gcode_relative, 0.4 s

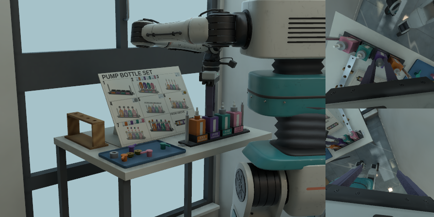R 316 -198 420, 0 0 -100, 0 -100 0, 128. L 403 181 111, 1 0 -100, -92 40 -1, 29. Base. Camera -1168 563 465, 97 -12 -21, -12 -99 0

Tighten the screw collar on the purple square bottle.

T2 G91 G1 X0.0 Y0.0 Z0.0 A-0.1 B0.1 C-29.3 S43.9
